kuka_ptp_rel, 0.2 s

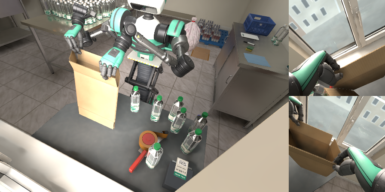R joints 43 51 -4 130 60 -99 45, 450 -230 391, 16 25 -96, 99 -4 15, 0, tips 16 40 124, 23 52 125, 9 53 125, -10 42 56, -22 41 51. L joints 84 25 -55 97 40 -89 61, 592 31 406, 25 -17 -95, -97 -6 -24, 0, tips 17 -25 123, 21 -40 121, 5 -39 121, -10 -43 56, -22 -42 51. Torso joints 292. Base. Camera 971 354 792, -66 -22 -72, -40 91 8

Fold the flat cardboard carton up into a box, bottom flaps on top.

R: PTP_REL {A1 0.80, A2 3.06, A3 -2.37, A4 3.25, A5 2.14, A6 1.34, A7 4.71}
L: PTP_REL {A1 0.40, A2 -2.09, A3 -0.83, A4 -0.66, A5 -0.82, A6 -0.83, A7 1.43}
SET_torso({t1 1.2})
